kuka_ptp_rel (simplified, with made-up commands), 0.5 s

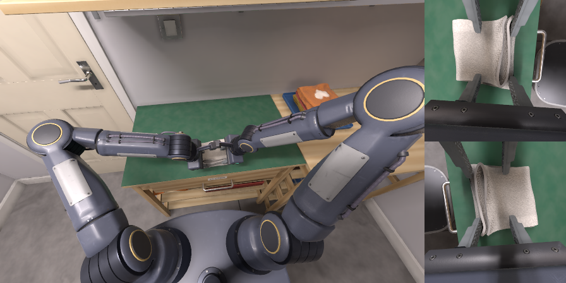R joints 3 24 16 131 -51 15 -37, 395 -103 842, 30 29 -91, 95 -1 31, 50. L joints 22 62 69 125 -95 63 7, 390 -8 842, 30 -29 -91, -95 0 -31, 50. Torso joints 447. Base. Head -7 54. Camera 45 -9 1451, 58 -7 -81, -12 -99 0

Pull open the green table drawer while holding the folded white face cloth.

R: PTP_REL {A1 1.49, A2 0.02, A3 1.80, A4 -0.38, A5 2.12, A6 1.59, A7 -2.12}
L: PTP_REL {A1 0.08, A2 0.07, A3 0.30, A4 -0.52, A5 1.46, A6 0.07, A7 -0.79}
